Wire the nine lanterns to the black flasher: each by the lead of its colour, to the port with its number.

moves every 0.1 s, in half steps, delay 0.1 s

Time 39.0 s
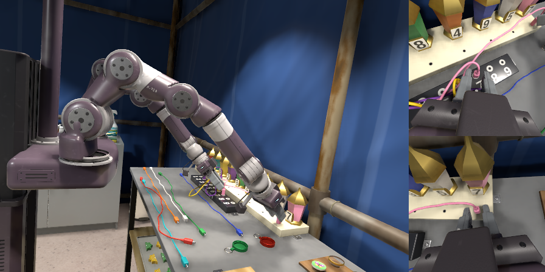C507 R570582447558572539554502416025e482494418 L527581503569569481476498403023e434493507

R477424490491484505500 L466412517493534502500
R478436493485474506500 L462426529502534504500
R469448494479468507500 L454452548511530512500
R458462492475466509500e498472499 L449476564519526518500e507446533
R449478493470466512500 L447494573525522523500
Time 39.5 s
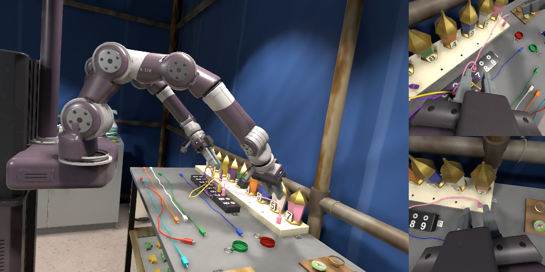C507 R564565445547578541569496427025e480479416 L519563509560571464452496413023e431479514

R444494494464464513500 L449504577529518525500
R444508497460464515500 L449508577533516526500
R448512497460464515500 L449508577536516529500
R451520497457464512500 L449508577539516531500
R454530497454464512500 L449510577542516531500
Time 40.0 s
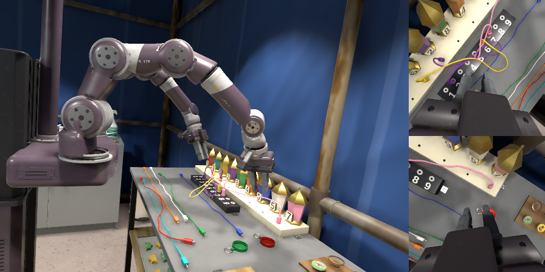C507 R550564443526593525590487458025e478472420 L505563530536591477436506423023e433470520

R460536496453464511500 L450516576542514531500
R468540498452464506500 L454524574544514532500
R473544499452462503500 L455538569542516534500
R476546499452460503500 L460548563542518534500
R479546501452460503500 L462558557544522535500
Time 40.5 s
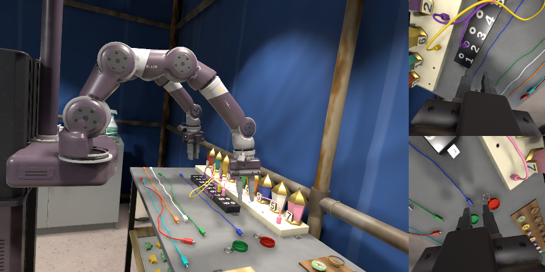C507 R541574442516598489599484499025e479476431 L493569550507599511422512438023e437471521

R480544499453462501500 L466562552542524534500
R483542499453464501500 L468558546540524534500
R484536498456466501500 L472552542536522531500
R488526498466474501500 L480540532529518525500
R490518500474482500500 L485528522522514517500
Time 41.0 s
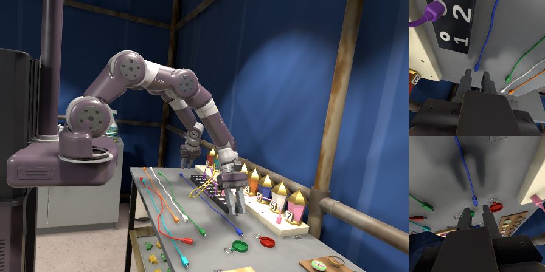C507 R536587442525584452591496542025e479490446 L484587565482585549408502462023e448489520

L491514511513508510500
R496502499497498500500
hold
R498498499
L498498499
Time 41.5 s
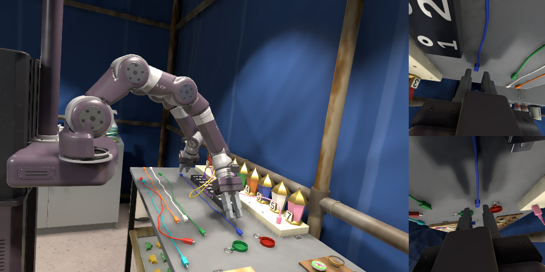C507 R535589442528580447588500547025e479492448 L482589567479580556406499466023e449492520

hold
R500498497 L497498498
hold
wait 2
R504508488492500497500 L495506509506498502500
R510516477488500493500 L489516520513496506500
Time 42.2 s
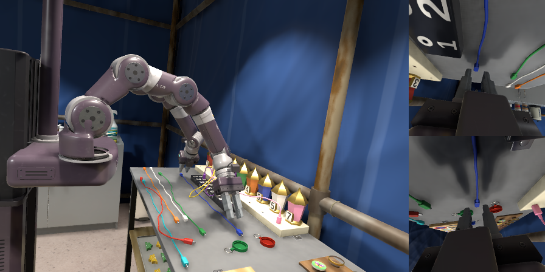C507 R535589442528579446588500547025e480493448 L482589567479580556406499466023e450493520

R511520476486500492500 L490520523516496505500
R509520479488500493500e514528508 L492518519515496504500
R505518484492500494500 L492518514510496503500
R502516488494500495500 L494516508506498502500
R499512494 L496512505
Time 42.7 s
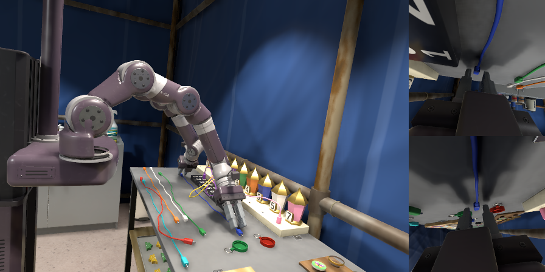C507 R538595436533571438588500547025e482500449 L480595572473572564407499462023e453501521

R498508499 L497508500
hold
L498502499
hold
R498502499500500500475 L498502499500500500477
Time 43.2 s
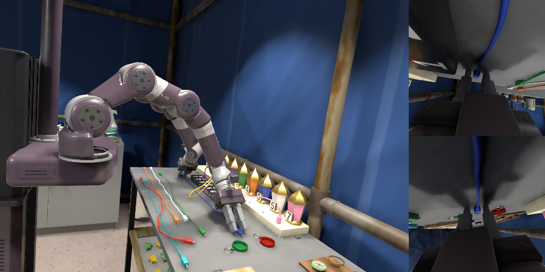C507 R538596436533570437588500547025e482502449 L480597573473571565407499462023e453503521

hold
hold
hold
hold
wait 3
R500482503510506500500 L505480491493498489500
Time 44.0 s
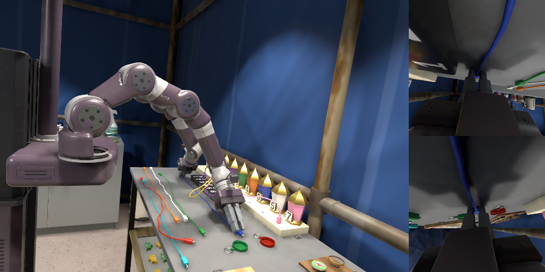C507 R538596436533570437588500547011e482502449 L480596573473571565407499462011e453503521

R502460507521510499500 L509454482486494479500
R503438510531518499500 L511426473480486467500
R500430510539526503500 L515410466475480457500
R501428511543530504500 L521404461474478456500
R504432514542532502500 L528408456474476456500
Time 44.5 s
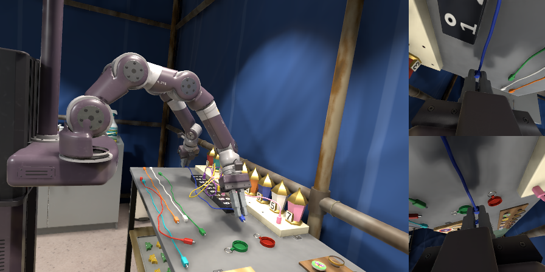C507 R539581439523587455596489527011e481484441 L484577565491587548417520449011e442479519

R507438521542530502500e499472482 L540428440472476458500e469426488
R507442526543526504500 L550448424471480462500
R510450533545522505500 L554468413469482468500
R512460543545520505500 L556482407468486470500
R516470551546518503500 L560488405467488471500
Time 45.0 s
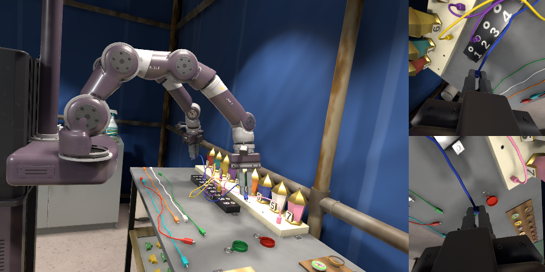C507 R542567448512599489599487498011e479474433 L498565544516596524437528428011e437466514

R517478556546516503500 L559490406466488473500
R518484558546514503500 L559490406466488473500
R520488559546512503500 L560488405467488474500
R518488561546512500500 L560486405467488474500
R518488561544510499500 L560488405467490474500
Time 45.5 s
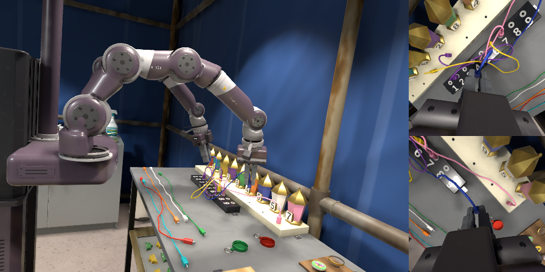C507 R547563464511595528598495480011e482475429 L514563519537593499453517413011e438466509

R517486562544508499500 L559488404468492472500
R517488565541508499500 L559488406470492474500
R521492567540508498500 L559486406471490472500
R521502567538508494500 L559492406474492472500
R515530558529506492500 L554516415480492477500
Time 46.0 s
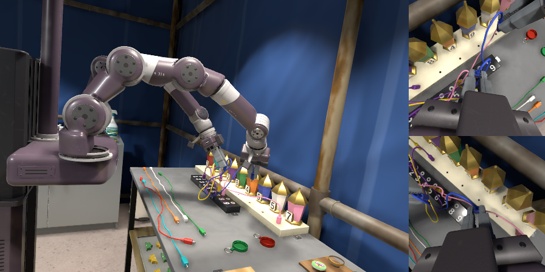C507 R553562481516578560596502472011e485483429 L531561493559578480464504407011e440475502

R511558544519504495500e529544515 L544546428484490482500
R506572525511502496500e530544514 L526572457490492487500e504560485
R501574508 L510584485498494493500
R498558503 L500572497
R494540501 L496550499501498498500
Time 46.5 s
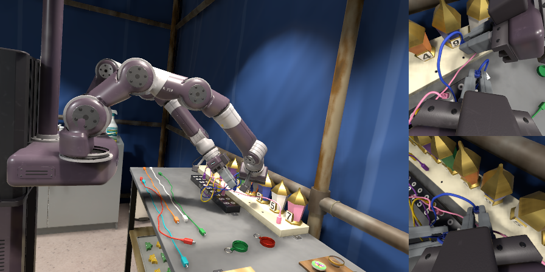C507 R555579487519572567595503470011e491495432 L537579483567572479470500405011e444494497

R494518501 L494524501
hold
R497498500
hold
hold
hold
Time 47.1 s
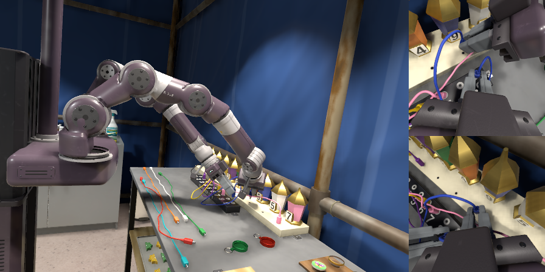C507 R555582487519572567595502470011e491497432 L537583483567572480471501404011e444497497

L499498502
hold
hold
R498506503 L499506502
R498514503 L499512502
R498514503 L497512500
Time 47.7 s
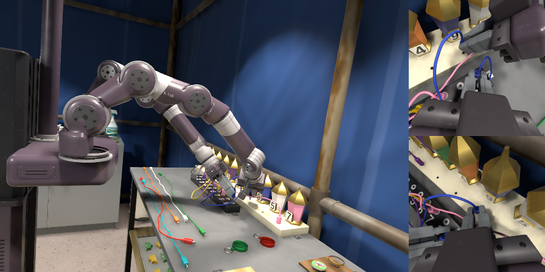C507 R555584488519572567595502470011e492499432 L537584483567572480471501404011e444499497

R497508500 L497506500
R496506499 L497508500
R496510499 L497510500
R497518500 L497516500500500497500
R499524502 L497524500
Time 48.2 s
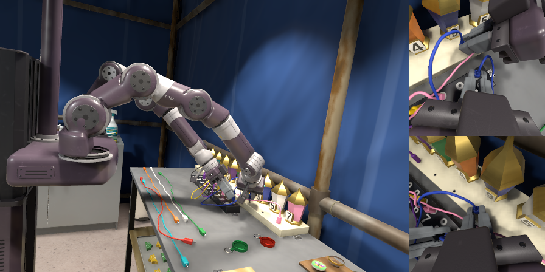C507 R555587488519572567595502470011e492501432 L537587483568571480471501404011e444503497

R497532500 L497532500
R497540500 L497542500
R497534500 L499540502
R496532502 L499532502
R496518502 L497518500
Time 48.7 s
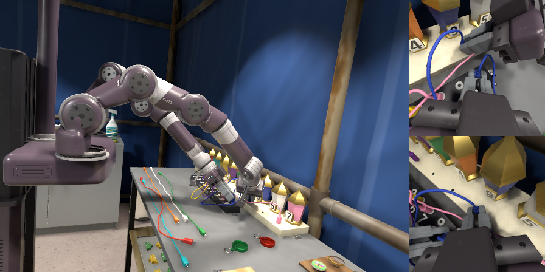C507 R555588488521570568595501470011e493505432 L537588483570568479471501404011e443507498

R496504502 L497506500
R496500502 L497502500
hold
hold
R497500500500500500511 L497502500500500503511
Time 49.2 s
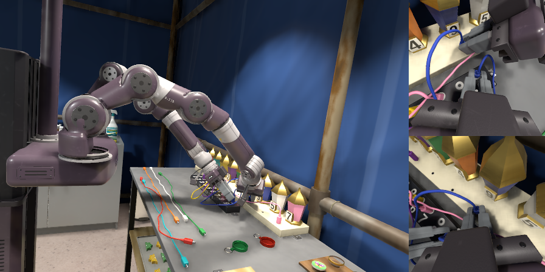C507 R555588488519572567595502470011e492503433 L537588483568570480471501404011e444504497

hold
L497502500500500500500
hold
R496494499 L494492501
R494476495 L490470503498500499500
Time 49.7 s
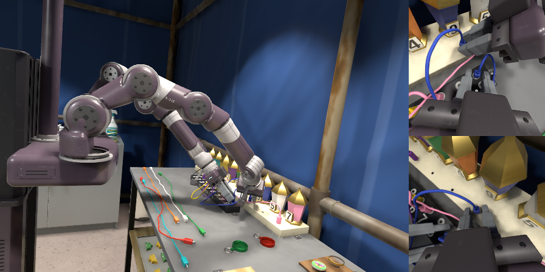C507 R555588488519572567595502470022e492502433 L537588483568571480471501404022e444504497

R493452489499498502500 L483442505497504498500
R492430484496498502500 L477414507494510498500
R491416480490496503500 L469400511492516501500
R486416476483494502500e494464498 L457406525495520506500e486402530
R480424471477492500500e482488496 L444424542500522513500e487408533
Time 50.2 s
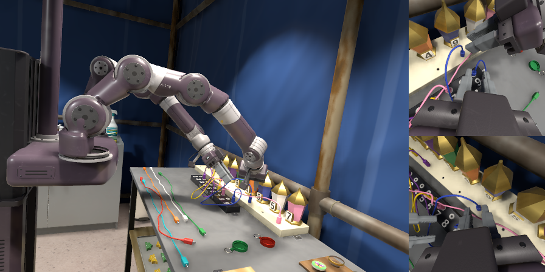C507 R553570483516577562596502473022e487488430 L530567487565570470461496408022e437484502

R465442460473494502500 L433456559505520519500
R452464451468494505500 L423486572510516526500
R446484449464494510500 L422500576515512530500
R444498451461494510500 L422506579519510531500
R443504450461492507500 L422508579522508530500
